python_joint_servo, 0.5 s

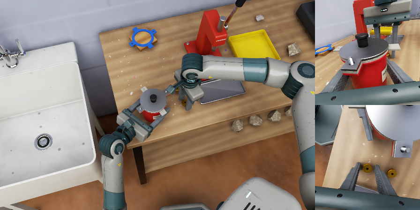R joints 84 16 -91 95 -96 88 -34, 586 1 15, 0 0 -100, 92 39 0, 42. L joints 2 9 2 129 -127 67 -31, 577 116 43, 69 -67 -25, -70 -72 0, 89. Torso joints 699. Base. Camera 76 168 1055, 44 -5 -90, -9 -100 1
right.servo_j([1.469, 0.275, -1.588, 1.659, -1.674, 1.533, -0.588])
right.gripper.move(0.042)
left.servo_j([0.042, 0.150, 0.042, 2.253, -2.213, 1.163, -0.548])
left.gripper.move(0.089)
torso.move(0.699)
base.move(0.000, 0.000, 0.000)

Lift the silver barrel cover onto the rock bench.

right.servo_j([1.539, 0.337, -1.511, 1.834, -1.709, 1.521, -0.276])
right.gripper.move(0.045)
left.servo_j([0.045, 0.151, 0.041, 2.254, -2.215, 1.170, -0.542])
left.gripper.move(0.079)
